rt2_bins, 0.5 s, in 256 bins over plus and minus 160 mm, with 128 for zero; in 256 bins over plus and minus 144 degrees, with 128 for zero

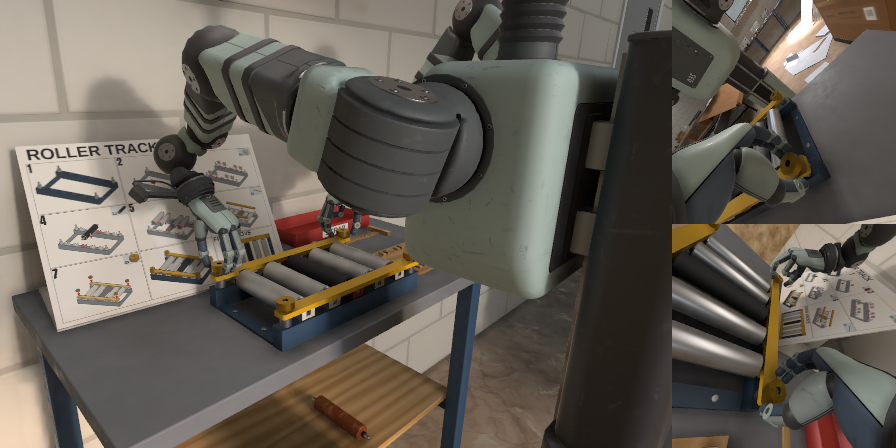R 476 -154 72, -1 0 -100, 54 84 -1, 37, tips 12 14 104, 20 64 105, 6 64 105, -9 34 54. L 479 146 75, -1 0 -100, 97 26 -1, 37, tips 12 -15 104, 19 -64 105, 5 -64 105, -8 -34 54. Base. Camera -173 524 375, 67 -68 -29, -71 -71 2

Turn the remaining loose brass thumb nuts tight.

0 127 127 128 128 128 128 143 128 129 128 128 127 128 128 126 128 128 128 128 127 128 129 128 128 128 143 128 127 128 128 130 128 128 130 128 128 128 129 128 128 128
